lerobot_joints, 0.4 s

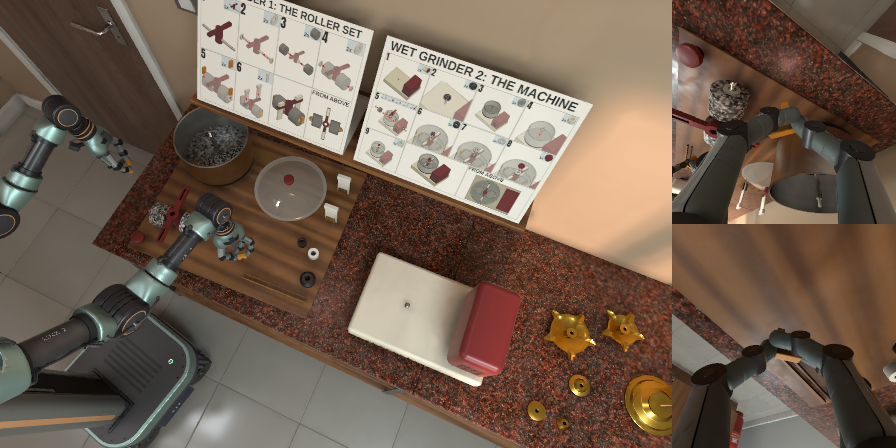R joints 35 -1 59 -10 -99 18, 575 -272 80, -10 -17 -98, 95 -32 -4, 5, tips 0 -14 144, 12 -5 141, -12 21 147. L joints 30 -4 84 11 -107 -133, 583 158 177, 11 -24 -97, 75 66 -8, 5, tips 0 15 145, 12 7 141, -12 -20 146. Torso joints 780. Base. Camera 412 -742 1300, 31 22 -92, 58 -81 0
{"right_j1.pos": 34.8, "right_j2.pos": -0.6, "right_j3.pos": 58.5, "right_j4.pos": -10.4, "right_j5.pos": -98.8, "right_j6.pos": 17.6, "right_grip.pos": 4, "right_thumb_x.pos": 0.0, "right_thumb_y.pos": -14.1, "right_thumb_z.pos": 143.8, "right_index_x.pos": 11.5, "right_index_y.pos": -5.1, "right_index_z.pos": 140.9, "right_middle_x.pos": -11.5, "right_middle_y.pos": 21.2, "right_middle_z.pos": 147.4, "left_j1.pos": 29.5, "left_j2.pos": -3.6, "left_j3.pos": 84.2, "left_j4.pos": 10.9, "left_j5.pos": -106.7, "left_j6.pos": -132.7, "left_grip.pos": 4, "left_thumb_x.pos": 0.0, "left_thumb_y.pos": 15.1, "left_thumb_z.pos": 145.2, "left_index_x.pos": 11.5, "left_index_y.pos": 6.6, "left_index_z.pos": 141.0, "left_middle_x.pos": -11.5, "left_middle_y.pos": -20.3, "left_middle_z.pos": 146.4, "t1.pos": 779.6, "forward.pos": 0.0, "left.pos": 0.0, "turn_left.pos": 0.0}

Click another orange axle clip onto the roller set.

{"right_j1.pos": 36.6, "right_j2.pos": -0.9, "right_j3.pos": 57.2, "right_j4.pos": -3.3, "right_j5.pos": -100.8, "right_j6.pos": 45.1, "right_grip.pos": 0, "right_thumb_x.pos": 0.0, "right_thumb_y.pos": 0.9, "right_thumb_z.pos": 137.8, "right_index_x.pos": 11.5, "right_index_y.pos": -7.3, "right_index_z.pos": 139.2, "right_middle_x.pos": -11.5, "right_middle_y.pos": -2.3, "right_middle_z.pos": 138.4, "left_j1.pos": 29.5, "left_j2.pos": -3.6, "left_j3.pos": 84.2, "left_j4.pos": 10.9, "left_j5.pos": -106.7, "left_j6.pos": -132.7, "left_grip.pos": 0, "left_thumb_x.pos": 0.0, "left_thumb_y.pos": -1.2, "left_thumb_z.pos": 138.0, "left_index_x.pos": 11.5, "left_index_y.pos": 8.3, "left_index_z.pos": 139.3, "left_middle_x.pos": -11.5, "left_middle_y.pos": 4.3, "left_middle_z.pos": 135.7, "t1.pos": 779.6, "forward.pos": 0.0, "left.pos": -0.2, "turn_left.pos": 0.0}
